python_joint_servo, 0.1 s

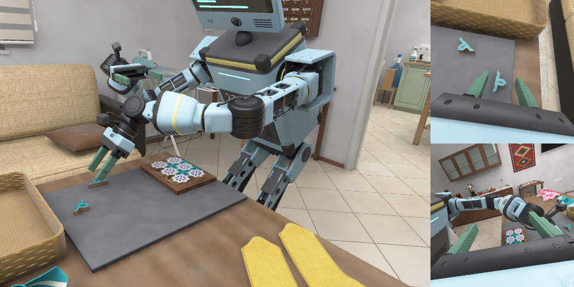R joints 77 29 -22 103 -63 71 -41, 506 -79 283, -8 99 -7, 100 7 -6, 110. L joints 110 11 -85 71 -138 68 64, 719 37 54, 64 -2 -77, -4 -100 -1, 58. Torso joints 329. Base. Camera 975 820 442, -62 -70 -35, -76 65 6
right.servo_j([1.349, 0.509, -0.382, 1.795, -1.102, 1.234, -0.711])
right.gripper.move(0.110)
left.servo_j([1.912, 0.200, -1.486, 1.232, -2.410, 1.185, 1.123])
left.gripper.move(0.058)
torso.move(0.329)
base.move(0.000, 0.000, 0.000)

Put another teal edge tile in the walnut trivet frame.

left.servo_j([1.910, 0.200, -1.487, 1.229, -2.411, 1.178, 1.118])
